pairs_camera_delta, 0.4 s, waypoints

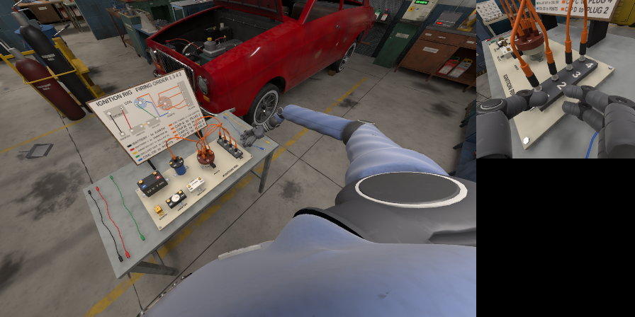R 29 -111 1116, -81 49 33, -7 -64 77, 23, tips 0 -24 158, 15 22 160, -15 22 160. Base. Camera 1722, 0 -61 -79

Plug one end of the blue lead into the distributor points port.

position x=+72 y=-11 z=+17 rotation rx=+3.0 ry=+18.8 rz=-10.9 thumb thumb_x=+0 thumb_y=+0 thumb_z=+0 index index_x=+0 index_y=+1 index_z=+0 middle middle_x=+0 middle_y=+0 middle_z=+0 | base forward=+0 left=+0 turn_left=+0.0
